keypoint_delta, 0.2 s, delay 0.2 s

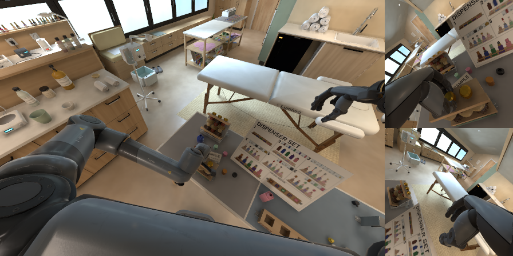R 463 333 323, -1 100 1, 8 0 100, 40, tips 16 19 124, 26 75 124, 6 75 125, -13 40 67. L 58 624 277, 0 100 1, -44 1 -90, 21, tips 18 -29 123, 25 -66 124, 6 -67 124, -13 -40 63. Base. Camera 1649, 0 79 61, 100 0 0

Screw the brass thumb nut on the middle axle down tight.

R499500500500500496501500505t500500500i500501500m500499499r500500500 L498500500493500527507501469t500492498i500504499m500505498r500500496 B500500500
